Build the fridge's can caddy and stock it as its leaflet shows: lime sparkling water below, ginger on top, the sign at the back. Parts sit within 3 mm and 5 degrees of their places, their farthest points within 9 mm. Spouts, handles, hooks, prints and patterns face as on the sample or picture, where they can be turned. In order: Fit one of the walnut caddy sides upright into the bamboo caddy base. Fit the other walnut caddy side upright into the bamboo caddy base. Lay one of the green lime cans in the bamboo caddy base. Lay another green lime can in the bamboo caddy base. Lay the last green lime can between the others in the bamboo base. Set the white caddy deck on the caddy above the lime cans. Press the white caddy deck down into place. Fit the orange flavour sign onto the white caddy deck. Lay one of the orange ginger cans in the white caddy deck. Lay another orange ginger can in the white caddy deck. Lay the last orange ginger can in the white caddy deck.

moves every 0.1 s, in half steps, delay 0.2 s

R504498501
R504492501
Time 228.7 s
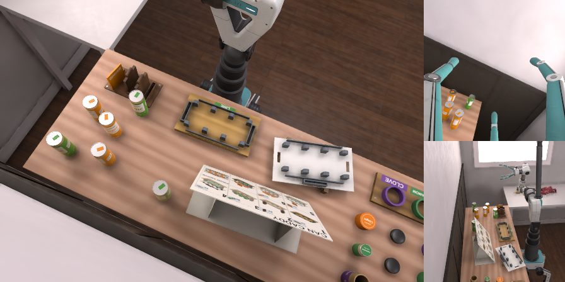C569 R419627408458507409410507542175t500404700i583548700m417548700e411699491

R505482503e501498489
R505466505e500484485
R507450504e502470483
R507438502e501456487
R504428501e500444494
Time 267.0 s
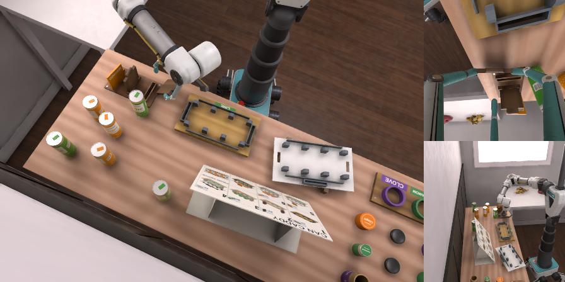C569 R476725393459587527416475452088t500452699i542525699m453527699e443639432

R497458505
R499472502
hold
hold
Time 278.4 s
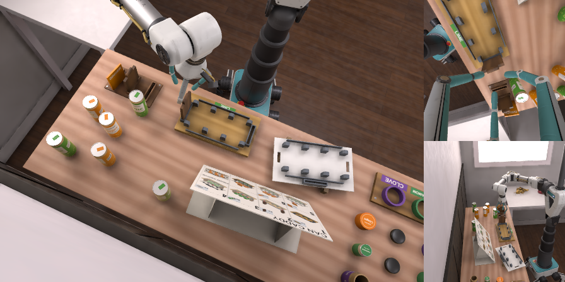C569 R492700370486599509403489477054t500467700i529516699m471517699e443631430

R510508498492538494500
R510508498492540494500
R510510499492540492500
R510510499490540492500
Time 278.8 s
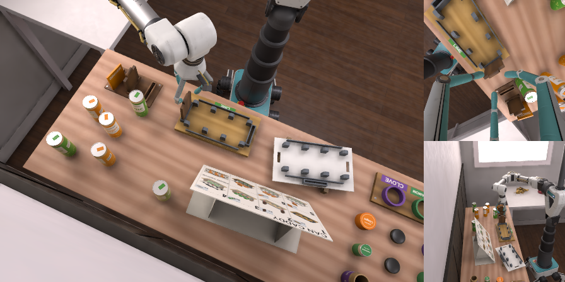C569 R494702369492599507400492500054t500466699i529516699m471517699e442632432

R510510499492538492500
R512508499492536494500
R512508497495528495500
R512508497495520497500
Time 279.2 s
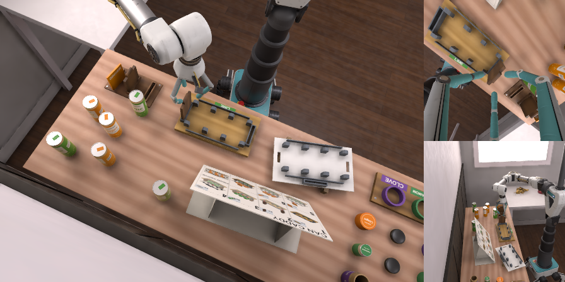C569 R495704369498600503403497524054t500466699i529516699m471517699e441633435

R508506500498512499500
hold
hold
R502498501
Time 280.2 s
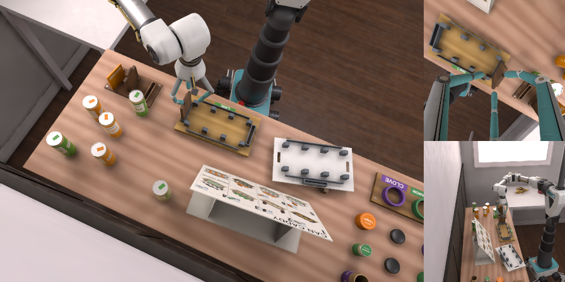C569 R497706368500600500406500535054t500466699i529516699m471517699e441634436

R502520501
R502522501
R502520501
R502520501
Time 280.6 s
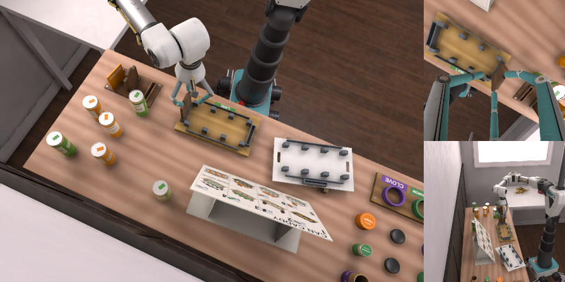C569 R497710368500600501406500535054t500466699i529516699m471517699e441636436

R504522501
R504526501
R505534503i500501501
R503540503m499501501
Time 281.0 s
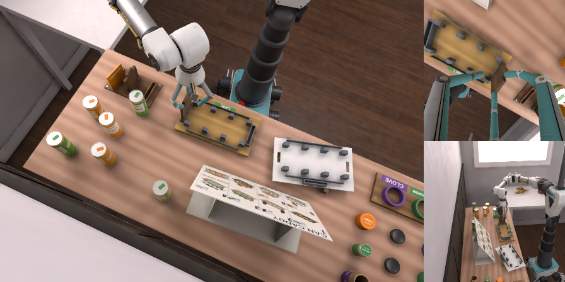C569 R497713368500600500406500535054t500466699i529516699m471516699e441637436

R503542503i500502501
R503538503
R501532504i500502502m499501502
hold
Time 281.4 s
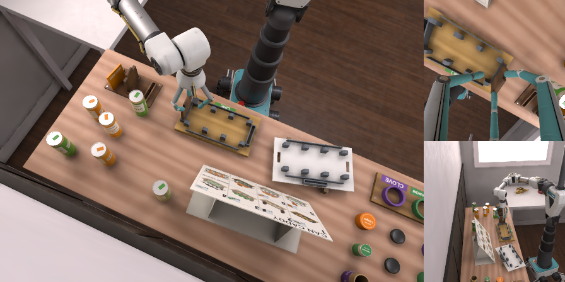C569 R497717367499600500406499535054t500466699i529516698m471516698e441638435

Ri499502503m499501503
Rm499501504
R501532504i499503503
Ri500503503
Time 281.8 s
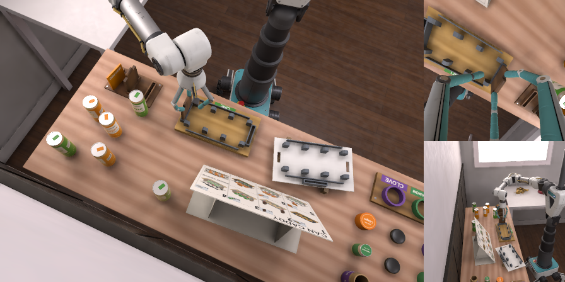C569 R497717367498600500406499535054t500466699i529516698m471516698e442638435

R501536504i499503503m498502504
R501540504i499503504
R501542504
Ri500504504m498502505
hold
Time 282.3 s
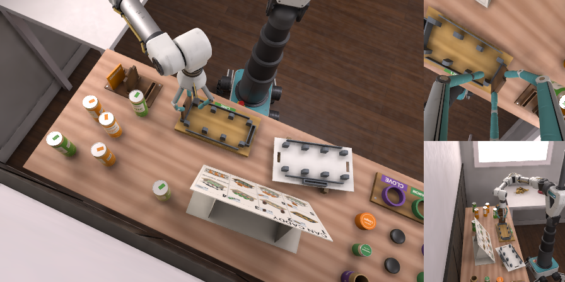C569 R497717367498600500406498535054t500466699i529516699m471517698e442638435

R499542504501500496500
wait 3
Ri502503503m497502504
hold
Rm496502505
hold
Ri503503504
Rm495502505
Ri503503503
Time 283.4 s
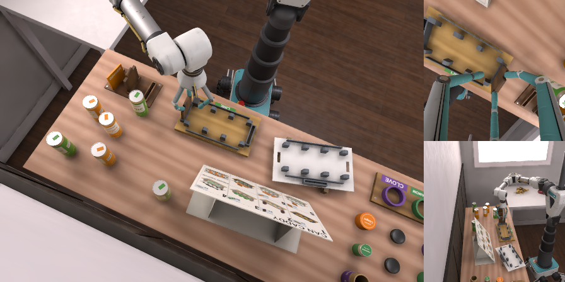C569 R497717368498600500406498535053t500466699i528517700m472516699e442638435

Ri504503503
Rm494502504
hold
Rm494503504
Ri505503503
Rm493503504
R499542502
R500526502
R502508501i506503503e497496511
R502492501m492503504e497490511
R503478503m492503503e495488514
R501462506i505501500e494486516
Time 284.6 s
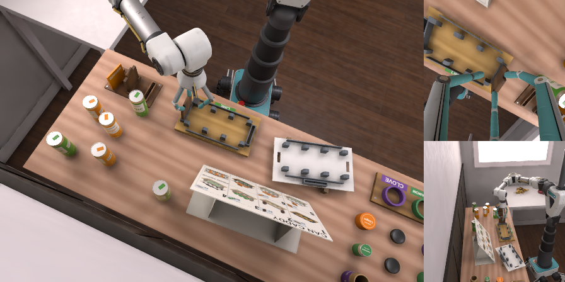C569 R497716367499600501406499535056t500466699i529518701m471517702e442637435

R496450509498500499500i499498498m501500498e491482523
R476452520494500501500i496498498m505498497
R451464533492502502500i496498498m505498497
R426478550487502505500m503499498
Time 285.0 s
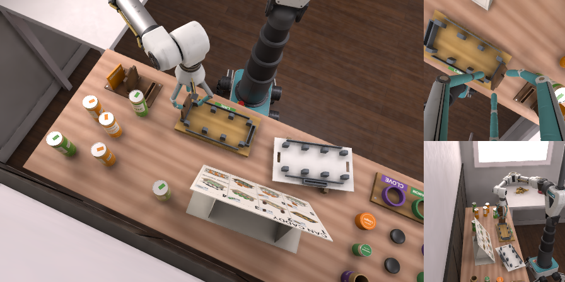C569 R495710368500600499406500535059t500466699i532518701m468518701e440635438

R406492563483502506500
R398502569482502509500
R394504570480504509500
R395506568480504509500
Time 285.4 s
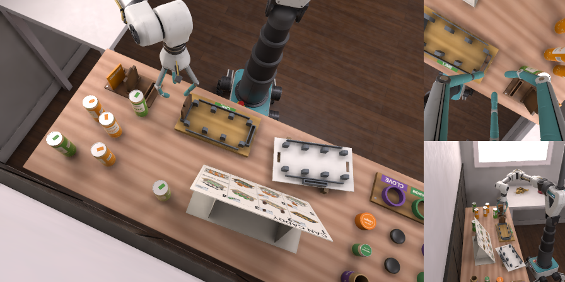C569 R478708379496599489407500537055t500466699i529517699m471517699e437631460

R393506568480504509500
R393508568480504509500e533468655
R395506568480504509500
R406506561482502509500
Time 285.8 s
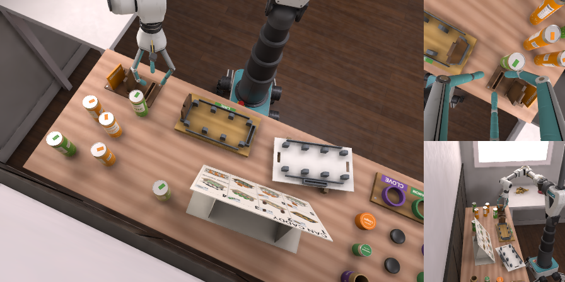C569 R460709388491597478408500539055t500466699i529517699m471517699e440624487

R417504554485502508500
R436504541
R455502528
R477500516498500500500
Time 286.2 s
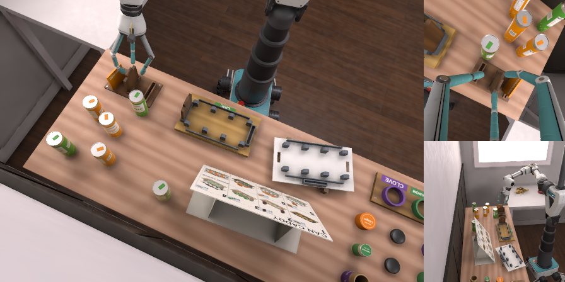C569 R445710397486594469408500540055t500466699i529517699m471517699e446620505

R491500506
hold
hold
hold
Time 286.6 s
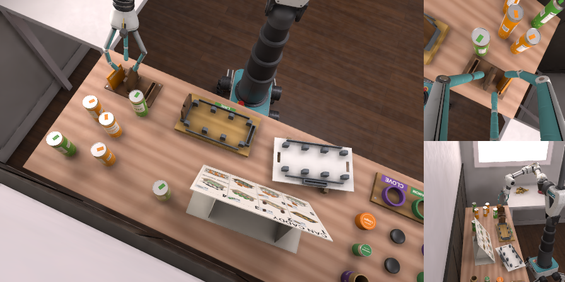C569 R441711399486594469408500540055t500466699i529517699m471517699e448619508

R504516499
R504534501500502500500
R506556499e491512482
R510568498
R512564497
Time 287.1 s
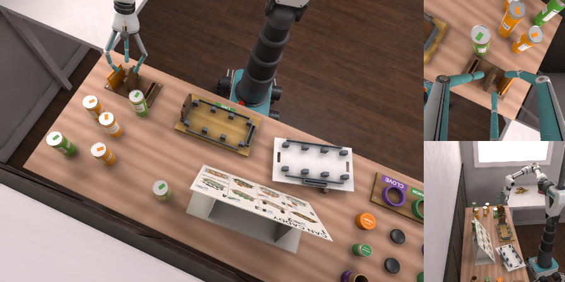C569 R441716399486594469409500541055t500466699i529517699m471517699e447620506

R510550498
R508530500
hold
R504502501
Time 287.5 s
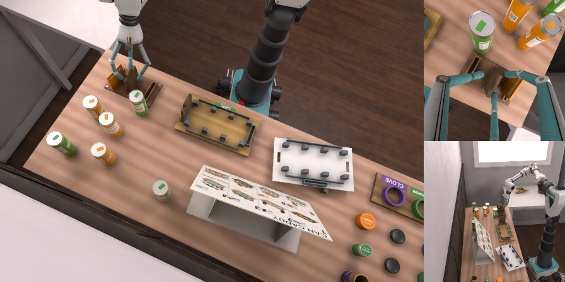C569 R443725398486594469409500541055t500466699i529517699m471517699e445621502

hold
hold
Rt500507502i490494500m510494500
Rt500509501
Rt500510500i490495500m510494500
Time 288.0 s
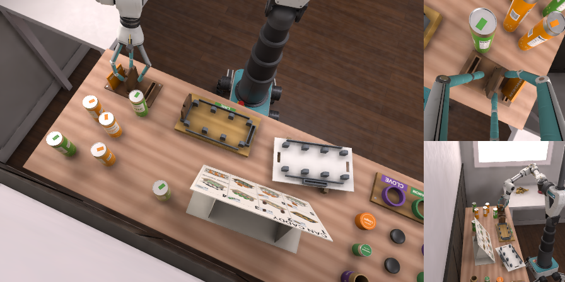C569 R443726398486594469409500541050t500468700i527515699m473516699e445621502

Rt500512499
Rt500512499i498499500
Rt500512499
Rt500512498
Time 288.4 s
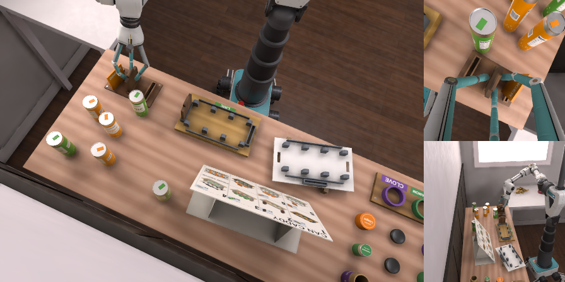C569 R443726398486594469409500541025t500484700i517510699m483510699e445621502

Rt500511498
Rt500513497
Rt500513496i500497500m500497500
Rt500515495i500494500m500494500
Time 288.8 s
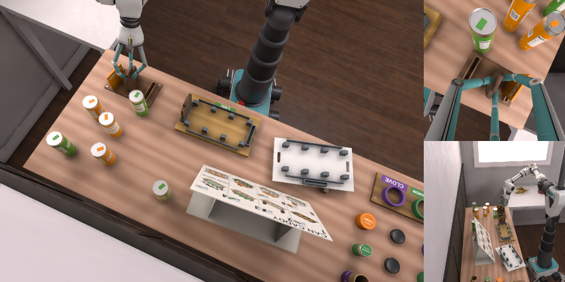C569 R443726398486594469409500541020t500494699i517513700m483513700e445621502

Rt500516494i500490499m501490499
Rt500516493i500486499m501487499
R502496501t500516493i498484498m502484498
R502482501
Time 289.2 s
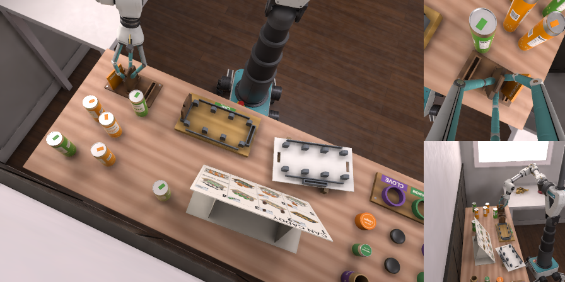C569 R443726398486594469409500541019t500497699i518513700m482513700e445621502

R504468499
R504452499
R506444499
R510434498
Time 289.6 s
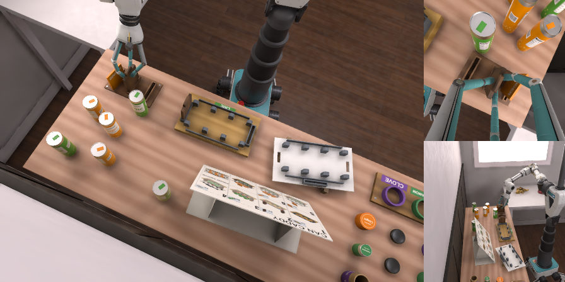C569 R443721398486594469409500541019t500495699i517512700m482511701e446621504

R519424493e507502513
R539414484e501506506
R559410473500498500500
R583420463
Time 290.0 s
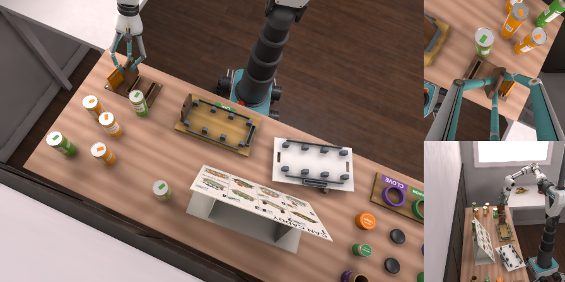C569 R445710397486594469409500541019t500495699i517512700m482511701e447620506

R598432455
R609450450
R614460446500498500500
R618472445
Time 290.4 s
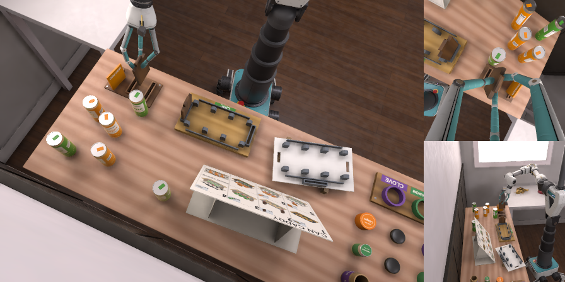C569 R461697390486594469408500540019t500495699i517512700m482511701e443622496

R620480445
R620486445500498500500
R620490445
R620494445500496500500e502520345
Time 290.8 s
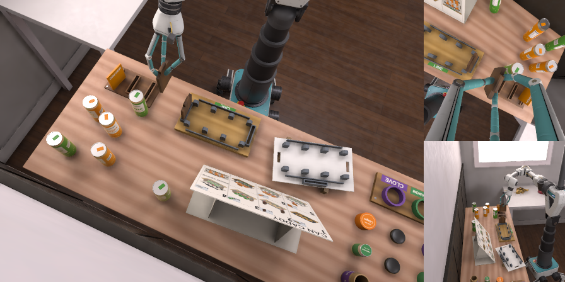C569 R481694380487594468408500539019t500495699i517512700m482511701e437627473

R620494445
R621496447
R621496447
R621498447500498498500
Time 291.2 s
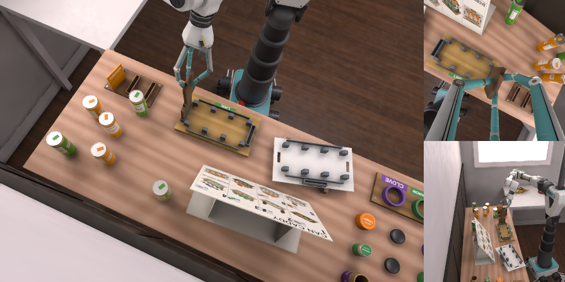C569 R504693369487594468407500538019t500495699i517512700m482511701e439631443

R621500447e561512359
R619508449e566512370
R619514449498498500500
R615528450
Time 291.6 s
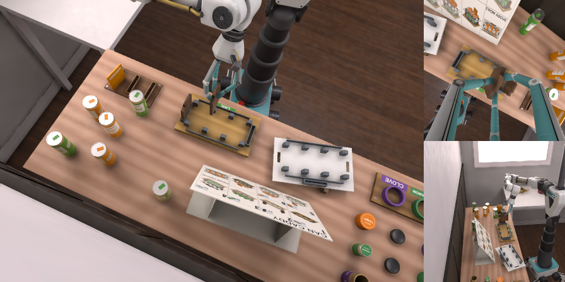C569 R522694360488594468407501537019t500495699i517512700m482511701e450633415

R608542452
R587558462500498500500
R565566473
R540560486498498499500
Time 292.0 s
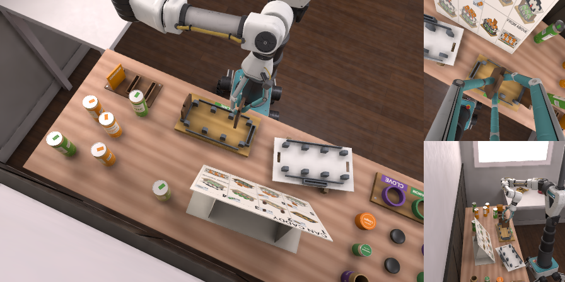C569 R541701352488594468407500536019t500495699i517512700m482511701e465638396

R521548495
R508526500
R502512501
hold
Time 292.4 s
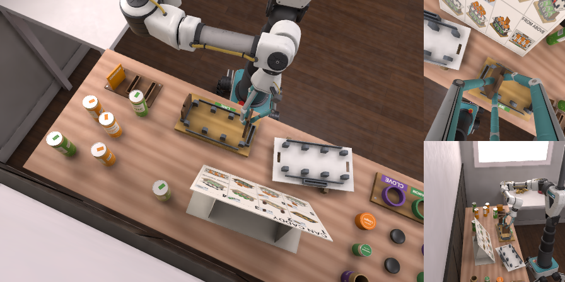C569 R546710350488594468407501535019t500495699i517512700m482511701e468643394

R502498501
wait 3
R516502496503502503500
R527508493504502507500
R540514488504502509500
